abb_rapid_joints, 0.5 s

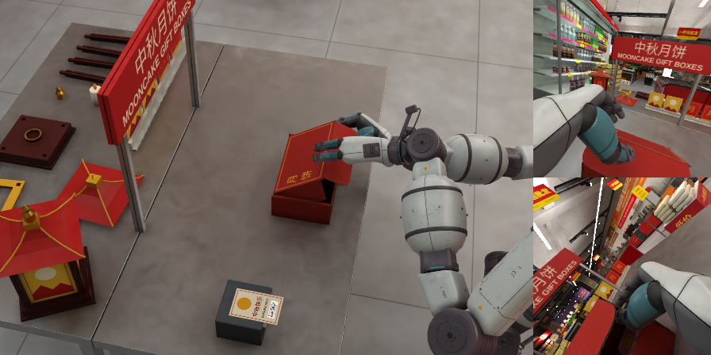R joints 7 9 -15 117 -63 -34 155, 647 -160 910, 91 41 -3, 41 -91 0, 4, tips 22 43 154, 30 67 156, 6 68 155. L joints 51 34 -58 133 -15 -85 111, 624 1 1007, 57 -47 -68, -78 -56 -26, 64, tips 21 -16 154, 30 -100 155, 6 -100 155. Torso joints 499. Base. Camera 538 1250 2246, 14 -66 -74, -98 -21 0
T_ROB_R: MoveAbsJ [7.4,9.0,-15.2,117.3,-63.4,-33.6,154.6], vmax, fine, tool0;
T_ROB_R: g_MoveTo 4.4;
T_ROB_R: Set_thumb [22.1,42.8,153.5];
T_ROB_R: Set_index [30.2,67.3,155.6];
T_ROB_R: Set_middle [5.7,67.9,154.8];
T_ROB_L: MoveAbsJ [51.3,33.9,-58.0,133.5,-14.7,-85.4,110.7], vmax, fine, tool0;
T_ROB_L: g_MoveTo 63.8;
T_ROB_L: Set_thumb [21.0,-15.8,153.8];
T_ROB_L: Set_index [30.0,-99.7,154.8];
T_ROB_L: Set_middle [5.9,-100.1,154.8];
Set_torso [498.6];
Set_base [0.0,0.0,0.0];

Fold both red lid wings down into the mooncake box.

T_ROB_R: MoveAbsJ [4.5,10.7,-14.7,120.5,-62.1,-33.8,154.1], vmax, fine, tool0;
T_ROB_R: g_MoveTo 20.2;
T_ROB_R: Set_thumb [22.1,36.3,153.5];
T_ROB_R: Set_index [30.2,75.0,155.6];
T_ROB_R: Set_middle [5.7,75.6,154.8];
T_ROB_L: MoveAbsJ [61.2,32.1,-59.9,131.0,3.5,-92.0,93.9], vmax, fine, tool0;
T_ROB_L: Set_thumb [21.1,-15.5,153.8];
T_ROB_L: Set_index [29.9,-99.3,154.8];
T_ROB_L: Set_middle [5.9,-99.5,154.7];
Set_base [0.1,0.1,0.0];
